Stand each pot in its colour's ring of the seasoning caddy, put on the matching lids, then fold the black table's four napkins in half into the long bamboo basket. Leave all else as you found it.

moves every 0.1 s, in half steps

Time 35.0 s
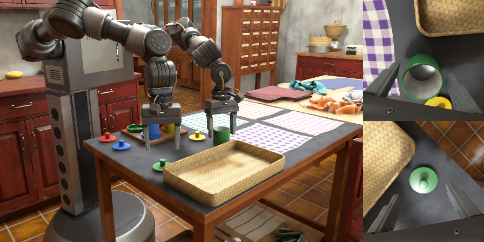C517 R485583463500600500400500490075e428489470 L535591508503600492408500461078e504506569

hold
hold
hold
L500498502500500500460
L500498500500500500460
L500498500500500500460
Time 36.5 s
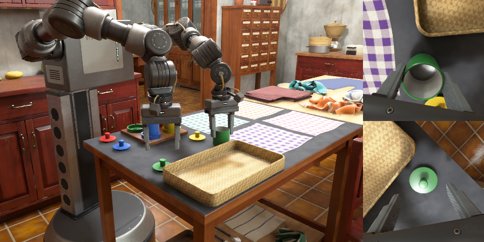C517 R485583463500600500400500490075e428489470 L535591508504600492408500461059e504506569

L498482504
L496462504
L491444505
L483426510
L476420514500502500500
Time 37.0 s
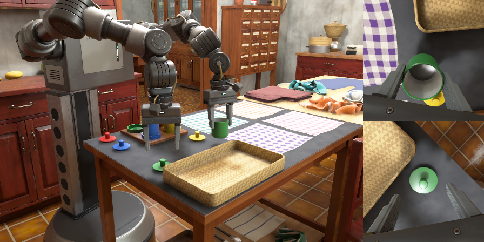C517 R485583463500600500400500490075e428489470 L533580509504600492408500461059e506497572

L470434515500512500500
L468454515500524500500
L464472514502532502500
L462478514502534502500
L456478515500536500500e506462521
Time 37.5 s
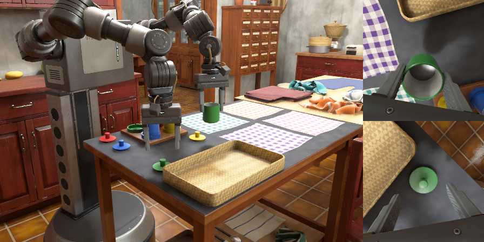C517 R485583463500600500400500490075e428489470 L525569513502600492402500480059e509486578

L454478517500536500500
L452476519500536500500
L452478517500536502500
L454478517500536502500
L454478517502536500500
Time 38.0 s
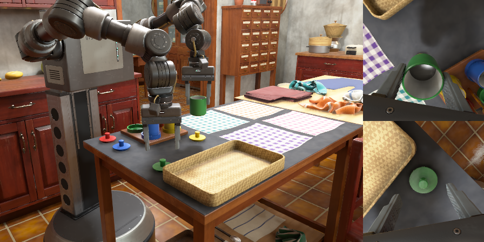C517 R485583463500600500400500490075e428489470 L513563517499600491401500512059e510478584

L452478517502536500500
L452478517500536500500
L452480519500536502500
L452482519500534500500e493470513
L447486520502534500500
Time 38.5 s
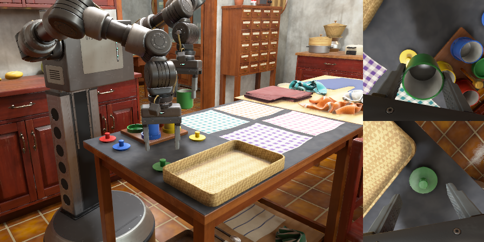C517 R485583463500600500400500490075e428489470 L502559521497600492408500539059e509471587

L441486524500536500500
L430488529500536502500
L422490534500536500500
L418494535502536500500
L416498535502536500500e482480498
